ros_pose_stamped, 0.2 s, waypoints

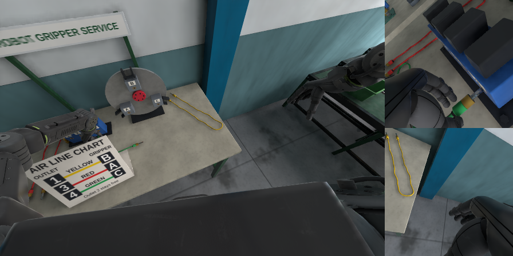R 359 -389 382, -28 15 -95, 94 -15 -30, 81, tips 13 -10 103, 18 89 104, 3 90 105, -11 90 102, -24 88 86. L 525 485 57, 13 -18 -97, 24 -95 21, 21, tips 13 -22 104, 20 -56 105, 5 -56 105, -9 -34 54, -18 -34 49. Base. Camera 122 -8 702, 53 -6 -85, -12 -99 0
right_pose: {position: {x: 0.3594, y: -0.3887, z: 0.3818}, orientation: {x: -0.755, y: -0.636, z: 0.061, w: 0.148}}
right_gripper: {position: 0.0806}
right_thumb: {thumb_x: 0.0125, thumb_y: -0.0104, thumb_z: 0.1033}
right_index: {index_x: 0.0178, index_y: 0.0891, index_z: 0.1042}
right_middle: {middle_x: 0.0033, middle_y: 0.0897, middle_z: 0.1053}
right_ring: {ring_x: -0.0105, ring_y: 0.0900, ring_z: 0.1022}
right_little: {little_x: -0.0237, little_y: 0.0879, little_z: 0.0857}
left_pose: {position: {x: 0.5246, y: 0.4854, z: 0.0575}, orientation: {x: 0.985, y: 0.127, z: 0.056, w: 0.097}}
left_gripper: {position: 0.0212}
left_thumb: {thumb_x: 0.0129, thumb_y: -0.0225, thumb_z: 0.1043}
left_index: {index_x: 0.0202, index_y: -0.0562, index_z: 0.1051}
left_middle: {middle_x: 0.0051, middle_y: -0.0563, middle_z: 0.1048}
left_ring: {ring_x: -0.0088, ring_y: -0.0344, ring_z: 0.0536}
left_little: {little_x: -0.0184, little_y: -0.0336, little_z: 0.0488}
base: {forward: 0.0000, left: 0.0000, turn_left: 0.000}

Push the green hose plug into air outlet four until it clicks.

right_pose: {position: {x: 0.3599, y: -0.3890, z: 0.3816}, orientation: {x: -0.755, y: -0.636, z: 0.060, w: 0.148}}
right_thumb: {thumb_x: 0.0125, thumb_y: -0.0103, thumb_z: 0.1033}
right_index: {index_x: 0.0178, index_y: 0.0890, index_z: 0.1043}
right_middle: {middle_x: 0.0033, middle_y: 0.0896, middle_z: 0.1053}
right_ring: {ring_x: -0.0106, ring_y: 0.0899, ring_z: 0.1022}
right_little: {little_x: -0.0237, little_y: 0.0878, little_z: 0.0858}
left_pose: {position: {x: 0.5119, y: 0.4817, z: 0.0562}, orientation: {x: 0.985, y: 0.129, z: 0.052, w: 0.098}}
left_gripper: {position: 0.0209}
left_thumb: {thumb_x: 0.0127, thumb_y: -0.0228, thumb_z: 0.1042}
left_index: {index_x: 0.0203, index_y: -0.0562, index_z: 0.1051}
left_middle: {middle_x: 0.0050, middle_y: -0.0564, middle_z: 0.1048}
left_ring: {ring_x: -0.0088, ring_y: -0.0343, ring_z: 0.0549}
left_little: {little_x: -0.0184, little_y: -0.0335, little_z: 0.0494}
base: {forward: 0.0000, left: -0.0001, turn_left: 0.000}
